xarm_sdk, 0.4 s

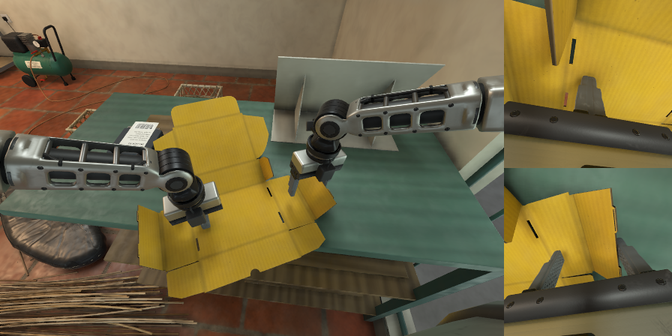R 421 -228 869, 0 4 -100, 11 -99 -4, 80. L 391 43 836, 2 -10 -99, 11 -99 10, 0. Base. Head -12 49. Camera 115 -16 1331, 65 -14 -75, -21 -98 0
right.set_servo_cartesian([420.6, -228.1, 868.6, -177.5, -0.2, 6.4])
right.set_gripper_position(620)
left.set_servo_cartesian([390.8, 43.0, 835.9, 174.3, -0.7, 6.3])
left.set_gripper_position(0)
base.move(0.0, 0.0, 0.0)
head.move(-11.9, 48.6)

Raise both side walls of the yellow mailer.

right.set_servo_cartesian([420.9, -215.7, 887.7, -174.1, 0.0, 6.7])
right.set_gripper_position(273)
left.set_servo_cartesian([390.5, 43.5, 829.4, 174.3, -0.4, 6.3])
